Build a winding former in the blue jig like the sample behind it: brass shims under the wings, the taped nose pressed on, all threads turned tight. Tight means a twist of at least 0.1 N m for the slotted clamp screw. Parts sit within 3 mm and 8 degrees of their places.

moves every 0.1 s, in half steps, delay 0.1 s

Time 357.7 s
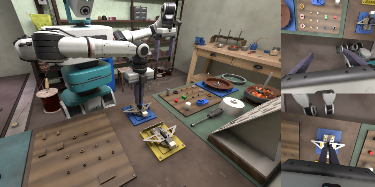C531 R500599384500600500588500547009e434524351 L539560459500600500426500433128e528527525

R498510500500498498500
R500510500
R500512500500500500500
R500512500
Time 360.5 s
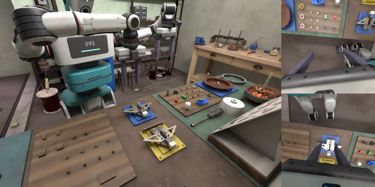C531 R489573393501600500588499548062e427509350 L539560459500600500426500433128e528527525

R476486518502500502540
R487494511502500502526
R493498505
hold
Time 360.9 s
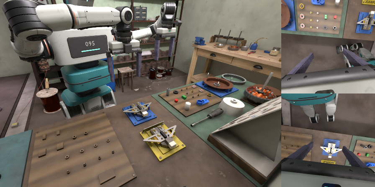C531 R483569397500600500588500548128e425506349 L539560459500600500426500433128e528527525

hold
hold
R500502500
hold
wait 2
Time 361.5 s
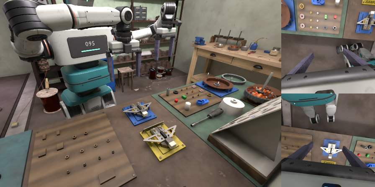C531 R483570397500600500588500548128e425506349 L539560459500600500426500433128e528527525

hold
hold
hold
hold
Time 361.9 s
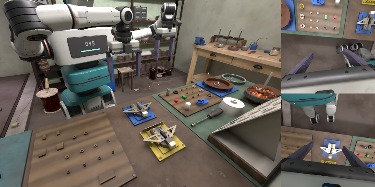C531 R483570397500600500588500548128e425507349 L539560459500600500426500433128e528527525

hold
hold
hold
hold
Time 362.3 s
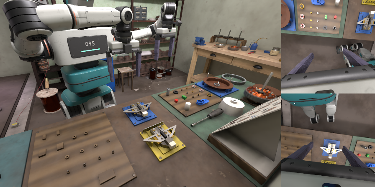C531 R483570397500600500588500548128e425507349 L539560459500600500426500433128e528527525

done
